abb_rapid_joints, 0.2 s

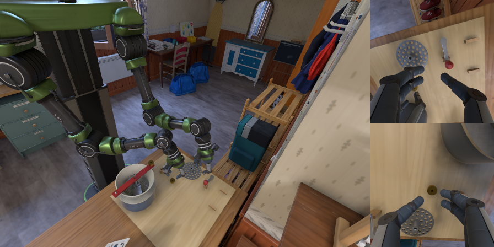R joints -38 16 91 -14 -74 -157, 511 86 877, -6 -3 -100, -96 -26 7, 32, tips 0 -25 145, 12 24 147, -12 24 146. L joints -2 18 97 10 -79 165, 615 181 932, -5 2 -100, 94 -33 -5, 32, tips 0 25 145, 12 -24 147, -12 -24 146. Torso joints 651. Base. Camera 868 -329 1654, -47 63 -62, 77 64 7
T_ROB_R: MoveAbsJ [-38.1,15.7,91.2,-14.3,-73.6,-157.2], vmax, fine, tool0;
T_ROB_R: g_MoveTo 32.0;
T_ROB_R: Set_thumb [0.0,-25.3,145.5];
T_ROB_R: Set_index [11.5,23.8,146.5];
T_ROB_R: Set_middle [-11.5,23.9,146.5];
T_ROB_L: MoveAbsJ [-2.5,17.9,97.5,10.1,-79.5,164.8], vmax, fine, tool0;
T_ROB_L: g_MoveTo 31.8;
T_ROB_L: Set_thumb [0.0,24.9,145.3];
T_ROB_L: Set_index [11.5,-24.1,146.6];
T_ROB_L: Set_middle [-11.5,-24.0,146.5];
Set_torso [650.7];
Set_base [0.0,0.0,0.0];

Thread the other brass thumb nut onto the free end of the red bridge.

T_ROB_R: MoveAbsJ [-38.0,15.1,89.8,-14.1,-71.5,-156.7], vmax, fine, tool0;
T_ROB_R: g_MoveTo 32.1;
T_ROB_R: Set_thumb [0.0,-25.3,145.8];
T_ROB_R: Set_index [11.5,24.0,146.8];
T_ROB_R: Set_middle [-11.5,24.1,146.8];
T_ROB_L: g_MoveTo 32.2;
T_ROB_L: Set_thumb [0.0,24.6,145.3];
T_ROB_L: Set_index [11.5,-23.9,146.7];
T_ROB_L: Set_middle [-11.5,-23.9,146.5];
Set_base [0.0,-0.1,0.0];
